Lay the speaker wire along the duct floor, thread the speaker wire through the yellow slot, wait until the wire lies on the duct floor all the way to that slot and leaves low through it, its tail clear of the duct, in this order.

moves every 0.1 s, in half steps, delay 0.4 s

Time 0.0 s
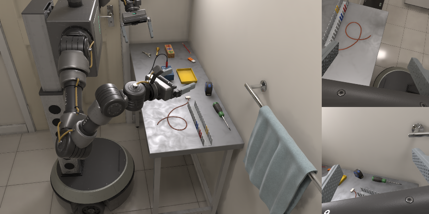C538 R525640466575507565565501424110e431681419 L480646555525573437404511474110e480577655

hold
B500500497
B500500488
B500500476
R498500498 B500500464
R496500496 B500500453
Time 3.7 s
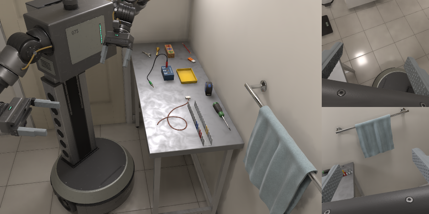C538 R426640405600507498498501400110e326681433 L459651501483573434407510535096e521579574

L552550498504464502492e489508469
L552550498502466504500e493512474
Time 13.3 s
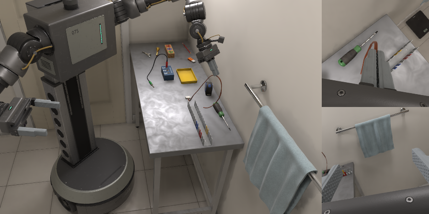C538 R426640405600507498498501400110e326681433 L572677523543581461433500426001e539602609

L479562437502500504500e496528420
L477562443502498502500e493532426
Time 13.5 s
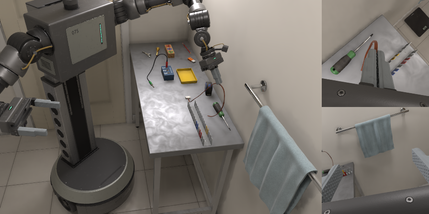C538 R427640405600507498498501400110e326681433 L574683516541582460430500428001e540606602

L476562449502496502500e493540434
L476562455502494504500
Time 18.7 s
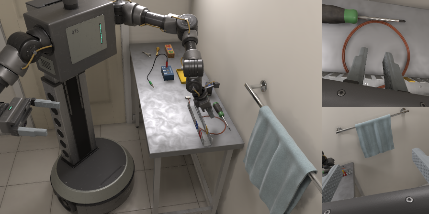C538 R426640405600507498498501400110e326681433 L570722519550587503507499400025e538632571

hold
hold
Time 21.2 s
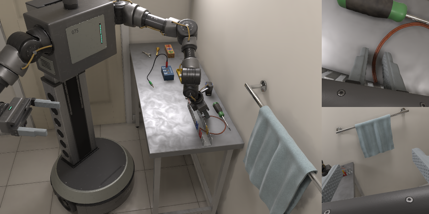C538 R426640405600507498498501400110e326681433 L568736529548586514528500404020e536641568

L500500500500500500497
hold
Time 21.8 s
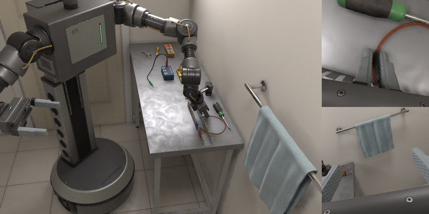C538 R426640405600507498498501400110e326681433 L568736528548586514528500404011e536641568

hold
L500500500
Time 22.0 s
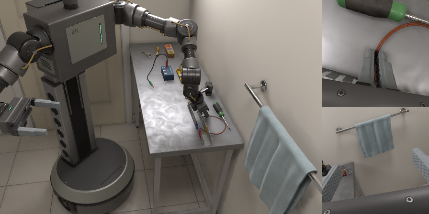C538 R426640405600507498498501400110e326681433 L568736528548586514528500404006e536641568

hold
hold
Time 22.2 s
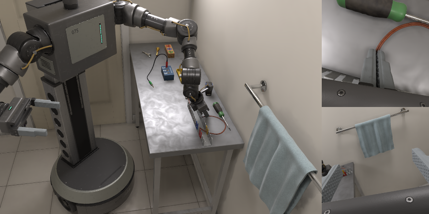C538 R426640405600507498498501400110e326681433 L568736528548586514527500404001e536641568

L506498498
L514498497
L524496495
L532496493
L538498492498500500500
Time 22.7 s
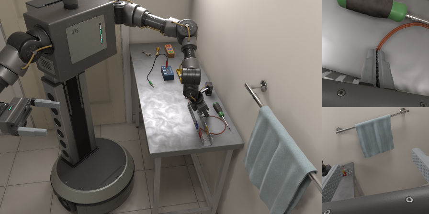C538 R426640405600507498498501400110e326681433 L568736528548586514527501404001e536641568

L536500494
L528502495
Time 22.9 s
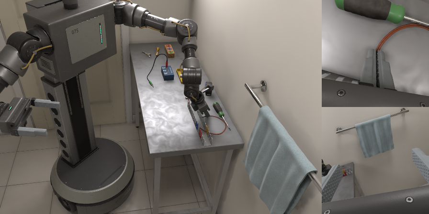C538 R426640405600507498498501400110e326681433 L569736528548586514528501404001e536641567

L518502497500502500517
hold
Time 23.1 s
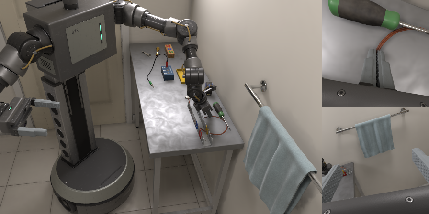C538 R426640405600507498498501400110e326681433 L574735527548587514528500404001e536641567

hold
hold
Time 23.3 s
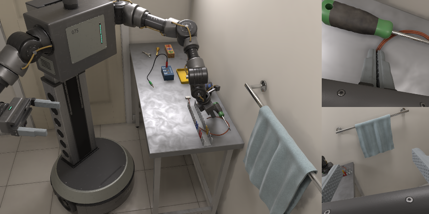C538 R426640405600507498498501400110e326681433 L578735527548587514528500404001e535642566

hold
hold
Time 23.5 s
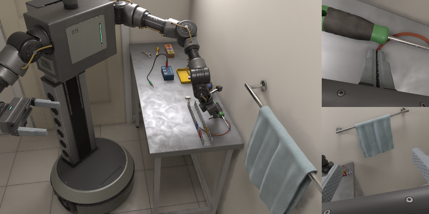C538 R426640405600507498498501400110e326681433 L579736526548587514527500404004e535642566

L500490500
L496478502
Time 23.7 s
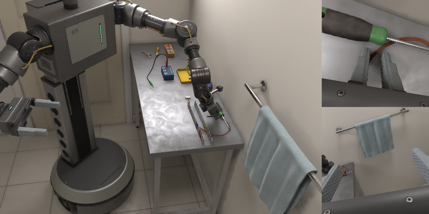C538 R426640405600507498498501400110e326681433 L579736526548587513527500404018e535642566

L492462506
L488450507500502500500e509458514
L483442513500506500500e513448523
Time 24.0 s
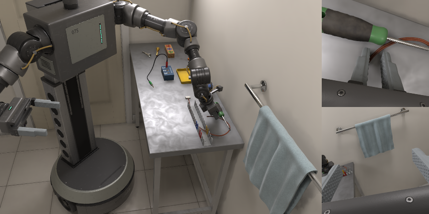C538 R426640405600507498498501400110e326681433 L579736526548587513527500404018e536641566

L475442517500512500504
L467450520500520498500
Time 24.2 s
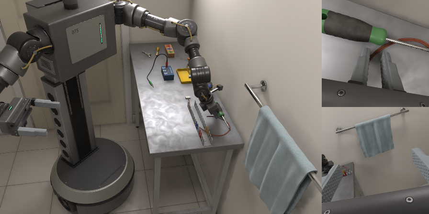C538 R426640405600507498498501400110e326681433 L579733526548587513527500404018e536640567

L461458524500528498508
L459464526500532498500
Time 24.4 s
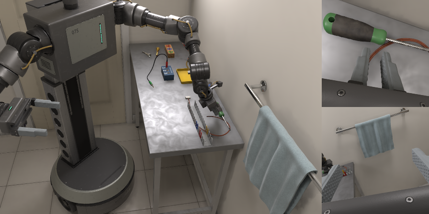C538 R426640405600507498498501400110e326681433 L578728527548587513526500404018e537636569

L457468526500532498503
L455470526500534498500
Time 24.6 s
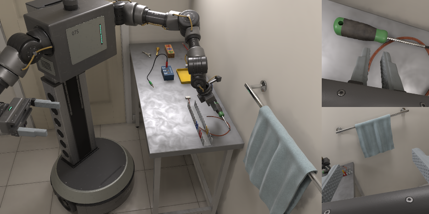C538 R426640405600507498498502400110e326681433 L574720529550586510520499402019e539628575

L455468526500534498504
L455468526500534498500
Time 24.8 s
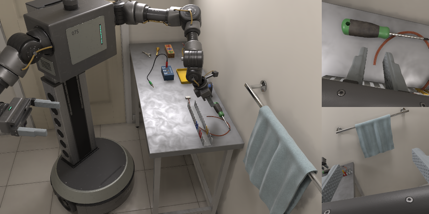C538 R426640405600507498498501400110e326681433 L571717531551586505512499401026e540626579

L455470526500534498503
L455470526500534498500
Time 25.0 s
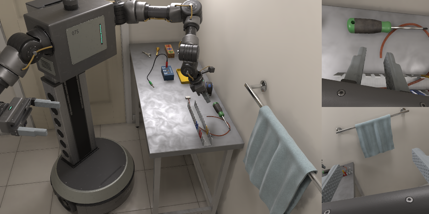C538 R426639405600507498498501400110e326681433 L565712535552585497496499400029e542621588

L455470526500532498503
L459472524500528498500e498480546
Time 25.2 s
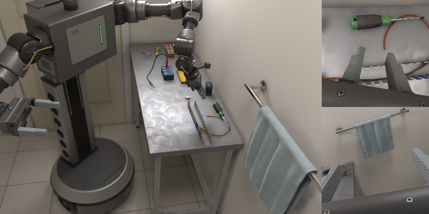C538 R426640405600507498498501400110e326681433 L560709538552585490483499401033e543619594

L465476520500526498500e498484546
L475484513500518498500e499490532
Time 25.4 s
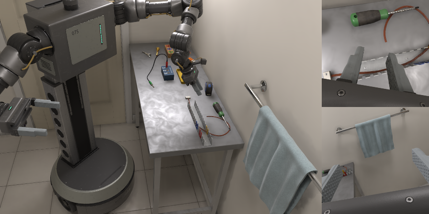C538 R426640405600507498498501400110e326681433 L555705541552584483470499405036e543617601

L484490507500510500500
L494494504500506500500
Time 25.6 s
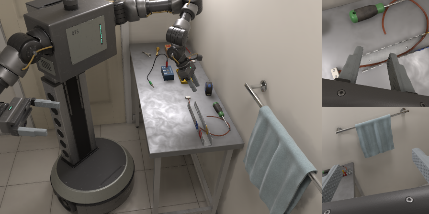C538 R426640405600507498498501400110e326681433 L550702543550583477459500409039e542615606

hold
hold
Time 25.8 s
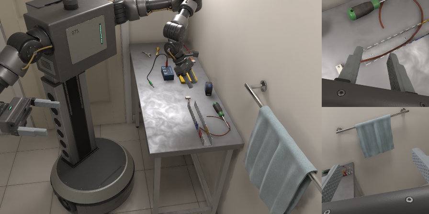C538 R426639405600507498498501400110e326681433 L546700545549583473451500413039e542614610

hold
hold
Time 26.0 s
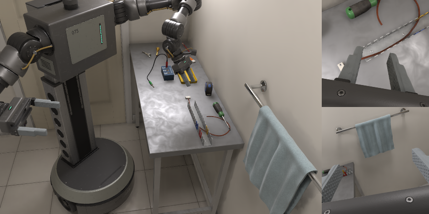C538 R426640405600507498498501400110e326681433 L545699546548583471448500415039e542613611

hold
hold
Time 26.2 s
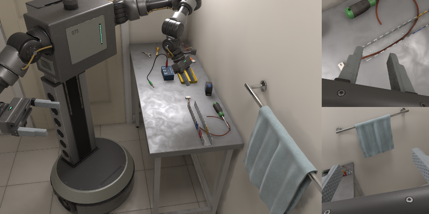C538 R426640405600507498498501400110e326681433 L545698546548583471448500415039e542613611

hold
hold
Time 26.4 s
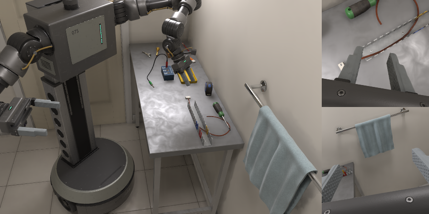C538 R426640405600507498498501400110e326681433 L545699546548583471448500415039e542613611

hold
hold
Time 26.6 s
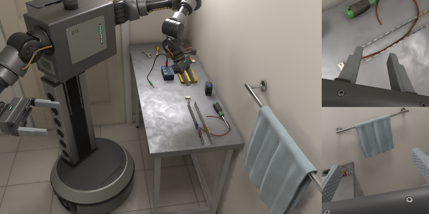C538 R426640405600507498498501400110e326681433 L545699546548583471448500415039e542613611

hold
hold
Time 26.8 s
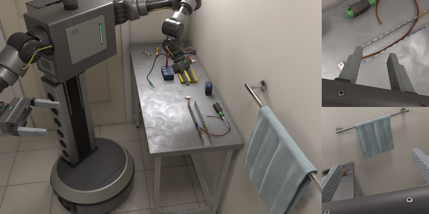C538 R426640405600507498498501400110e326681433 L545699546548583471448500415039e542613611

hold
hold
